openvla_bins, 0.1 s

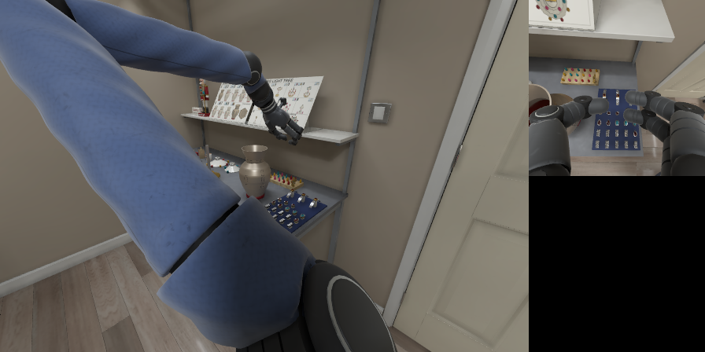R 106 -152 858, 48 52 70, 69 26 -67, 22, tips 0 -23 158, 15 21 160, -15 21 160. Base. Head -72 22. Camera 1284, 0 -92 -39

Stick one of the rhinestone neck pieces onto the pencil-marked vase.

128 128 129 128 127 128 37 128 128 128 128 128 128 128 128 128 128 128 128 128 128
